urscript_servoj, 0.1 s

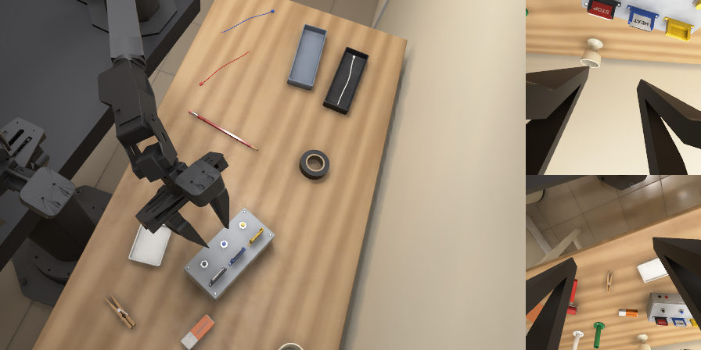R joints 61 16 70 0 96 60, 270 -94 200, -1 -3 -100, -1 100 -3, 66. L joints 52 39 53 -33 51 48, 534 3 158, 71 -22 -67, 29 96 0, 42. Camera 613 -178 810, -8 42 -90, 90 43 12
servoj([1.0636, 0.2756, 1.2232, -0.0023, 1.6792, 1.0501]) # right
rq_move(0) # right
servoj([0.9089, 0.6857, 0.9172, -0.5805, 0.8905, 0.8323]) # left
rq_move(92) # left

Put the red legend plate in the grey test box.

servoj([0.8919, 0.5929, 1.0421, -0.5875, 0.8620, 0.8392]) # left
